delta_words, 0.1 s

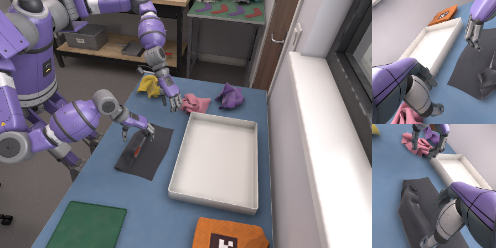R -172 696 644, -9 99 -4, 94 10 32, 78, tips 15 0 124, 21 93 125, 4 93 125, -13 94 122. L -55 674 810, 0 100 0, -66 -1 75, 39, tips 14 -20 124, 21 -74 125, 4 -74 125, -13 -75 122. Base. Camera 762, 2 69 72, 100 -3 0

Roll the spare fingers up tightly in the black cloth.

R right 1 up 2 ccw 7 tipright 1 open 1t500500500i500500500m500500500r500500500 L right 0 open 1t500500500i500500500m500500500r500500500 B500500500
